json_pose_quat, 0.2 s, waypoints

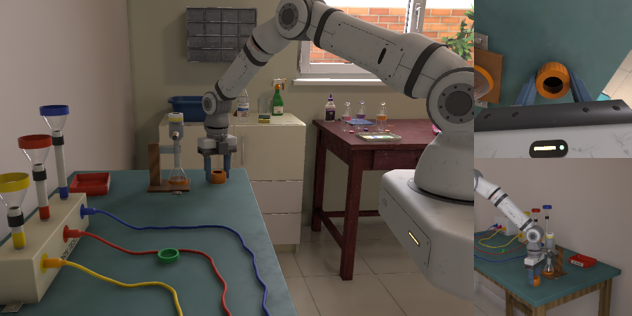R 546 -461 20, 0 0 -100, -86 -52 0, 51. Camera 420 706 398, 5 -96 -26, -100 -6 1
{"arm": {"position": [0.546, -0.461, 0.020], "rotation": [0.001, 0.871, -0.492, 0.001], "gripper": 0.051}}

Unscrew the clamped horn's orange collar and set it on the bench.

{"arm": {"position": [0.546, -0.462, 0.020], "gripper": 0.064}}
